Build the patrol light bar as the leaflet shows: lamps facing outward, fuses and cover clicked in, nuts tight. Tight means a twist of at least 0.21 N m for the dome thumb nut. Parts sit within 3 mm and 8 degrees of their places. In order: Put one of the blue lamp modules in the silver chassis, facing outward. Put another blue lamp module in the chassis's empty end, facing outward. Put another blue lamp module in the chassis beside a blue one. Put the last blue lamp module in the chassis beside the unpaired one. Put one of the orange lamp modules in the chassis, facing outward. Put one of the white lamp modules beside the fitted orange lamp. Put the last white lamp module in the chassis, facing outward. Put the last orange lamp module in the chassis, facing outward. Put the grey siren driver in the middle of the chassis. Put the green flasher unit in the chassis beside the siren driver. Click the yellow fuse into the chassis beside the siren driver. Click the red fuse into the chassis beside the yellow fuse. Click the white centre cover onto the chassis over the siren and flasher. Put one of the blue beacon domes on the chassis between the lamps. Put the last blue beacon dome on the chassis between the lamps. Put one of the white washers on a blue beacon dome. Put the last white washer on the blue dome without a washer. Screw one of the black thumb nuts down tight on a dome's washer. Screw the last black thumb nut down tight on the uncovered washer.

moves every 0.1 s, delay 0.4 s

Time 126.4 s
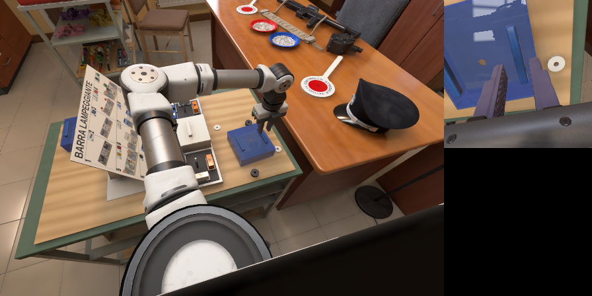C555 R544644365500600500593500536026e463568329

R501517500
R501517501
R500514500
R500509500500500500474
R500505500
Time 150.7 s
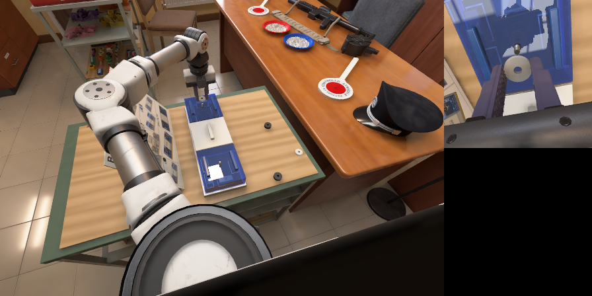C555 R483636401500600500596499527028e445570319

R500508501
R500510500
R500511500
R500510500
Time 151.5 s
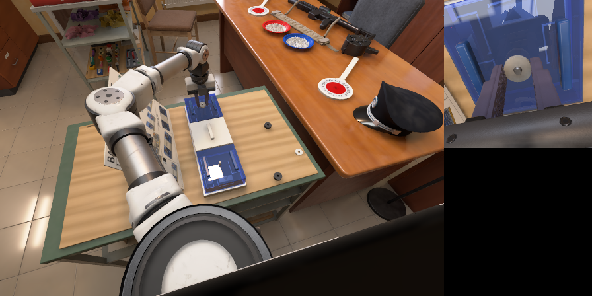C555 R483646402500600500596500527028e447575320

hold
R500500500500500500514
hold
hold
R500499500
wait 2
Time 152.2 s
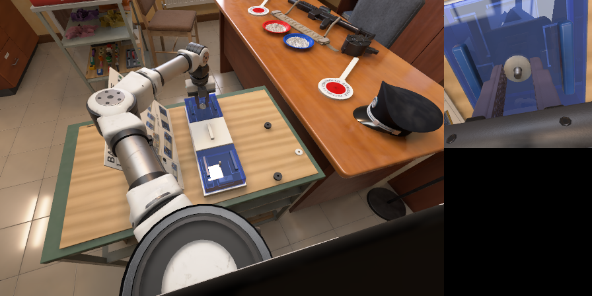C555 R483648402500600500596499527028e447576320

hold
hold
R500493500500500500504
R500485500
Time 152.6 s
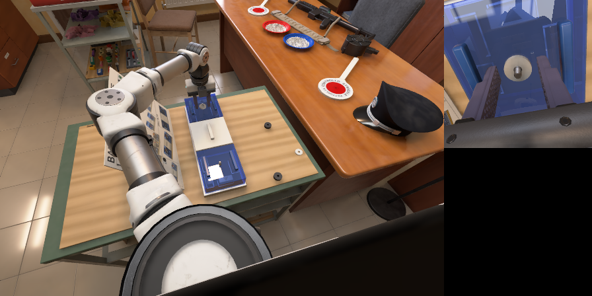C555 R483647402500600500596499527042e447576320

R502481499
R505483497
R516489493
R528496487e500499499
R544500479e503501502
R555500474
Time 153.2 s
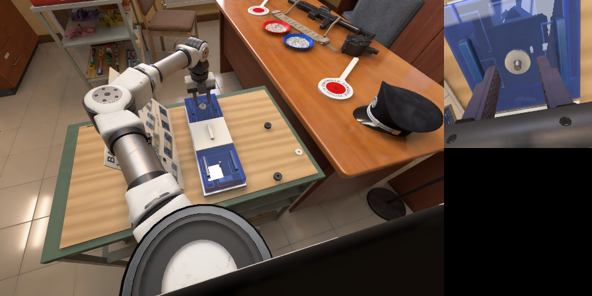C555 R483642402500600501596499527046e446572319

R562499471
R564500470
R564500470
R564500470
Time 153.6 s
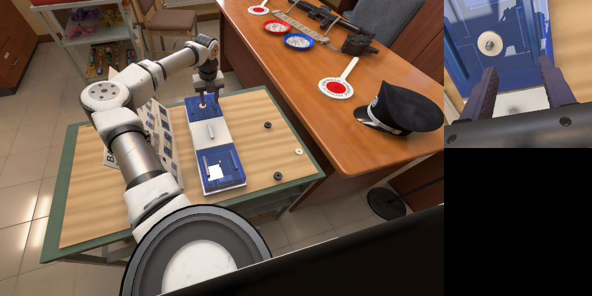C555 R497639396500600501596500527046e448571320

R564500469
R564500469
R564500470
R564502470
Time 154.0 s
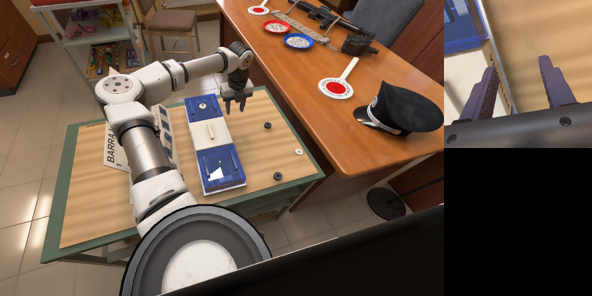C555 R523639383500600501596500527046e456570326

R564510469
R563520470
R558533473
R551541477
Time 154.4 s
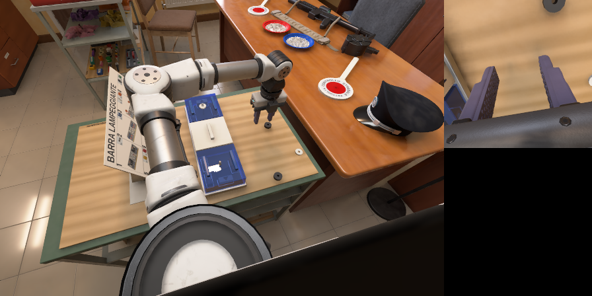C555 R550639371500600500596500527046e471569332

R536537483
R523525489
R510512495
R503504499500501499500
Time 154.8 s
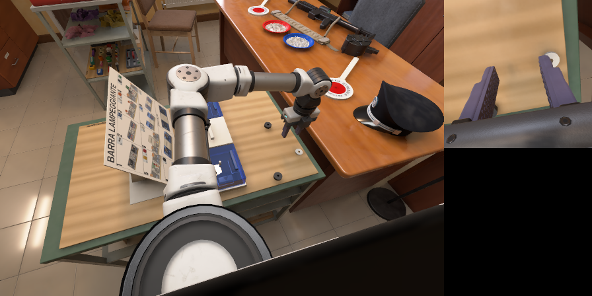C555 R575649359500600500596500527046e491576337

hold
R500499500
hold
hold
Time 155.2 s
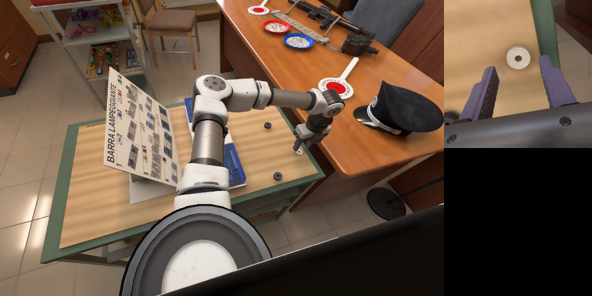C555 R584658355500600500596500527046e497580337

R500506500
R499511500
R499515500
R500515500
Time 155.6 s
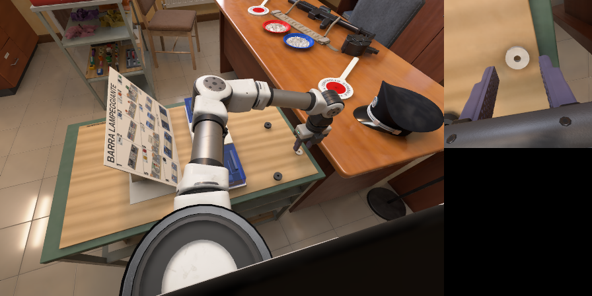C555 R584658355501600500596500526046e497580337

R501512499
R500507500
hold
hold
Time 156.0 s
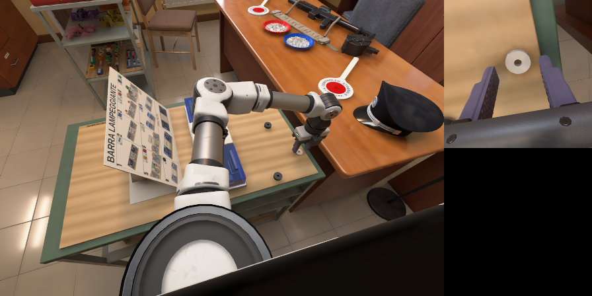C555 R584663355500600500596500526046e497583337

R500501500500499500480
hold
R500500500500500500500
hold
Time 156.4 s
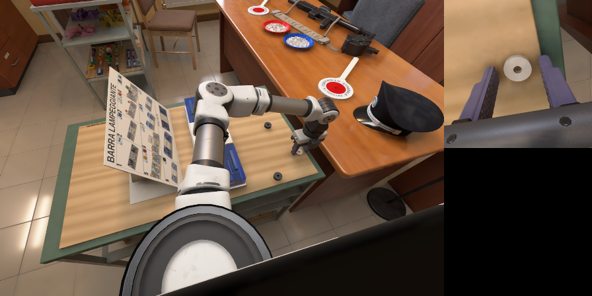C555 R584665355501600500596500526046e498584337

hold
hold
hold
R500500500500500500496
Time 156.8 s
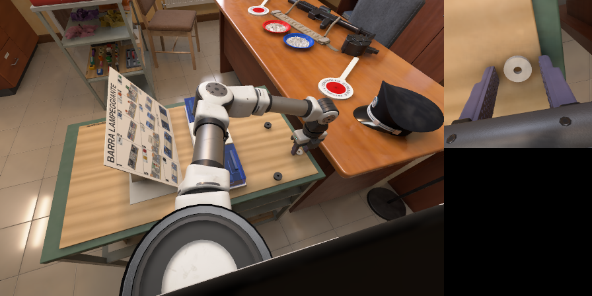C555 R584666355501600500596499527035e498584337

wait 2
R500493500
R500483500
R496467499
R491455496
R477448492e471474498
R463448488
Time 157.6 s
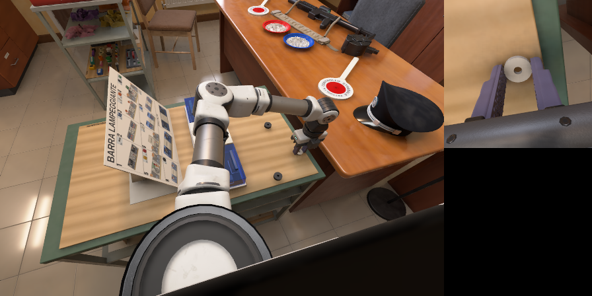C555 R584664355501600500596499527029e497582337

R448456484
R438468480
R433482478
R432493477
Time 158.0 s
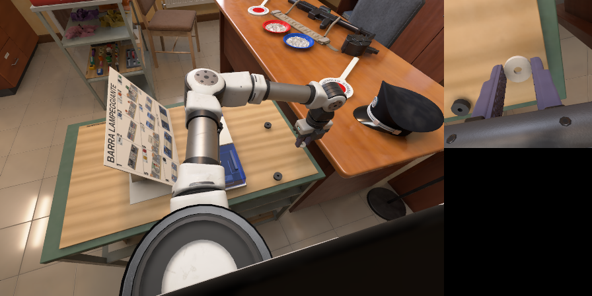C555 R579648353501600500596499527029e491574337

R432500477
R432501477e437499460
R432501478e440501454
R434501478e443500448
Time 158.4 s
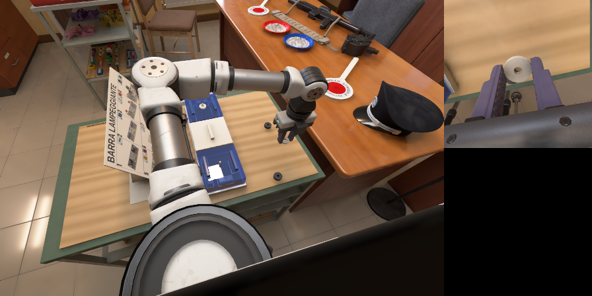C555 R552633344501600501596499527029e459565327

R439500479e450499446
R447500482
R461501487
R476501492
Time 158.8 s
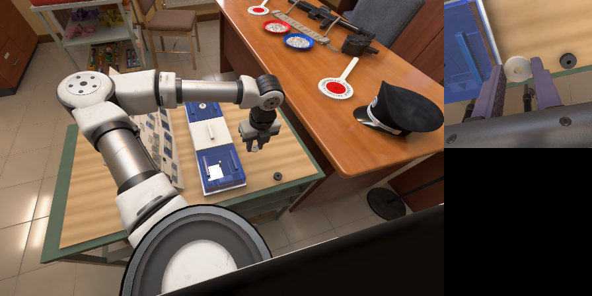C555 R524633335501600501596499527029e434564308

R489501497
hold
hold
R500500500
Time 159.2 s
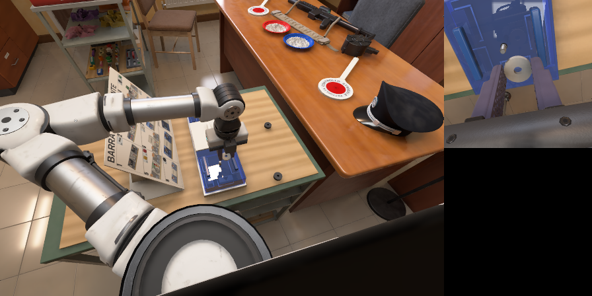C555 R505634329501600501596499527029e422564291

hold
R499504502
R499508504
R499513505
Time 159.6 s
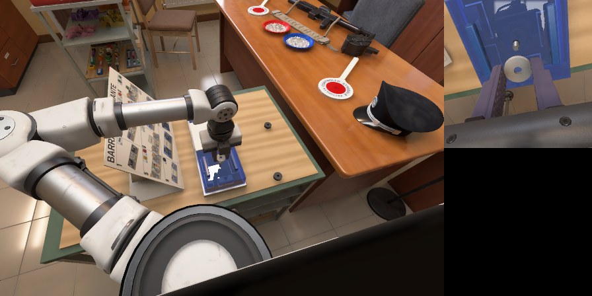C555 R503634328500600500596500527029e421564290

R499516505
R499515503
R499512502
R500509501
R500509500
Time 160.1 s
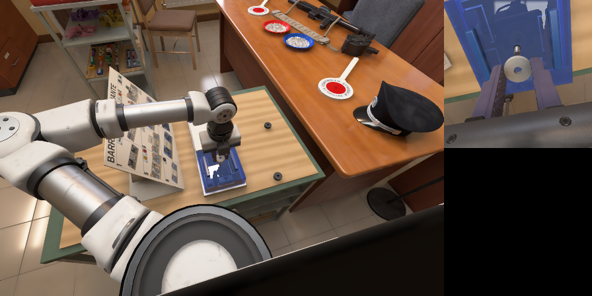C555 R503638330500600500596500527029e422566291

R500510500
R500511500
R500510500
R500508500
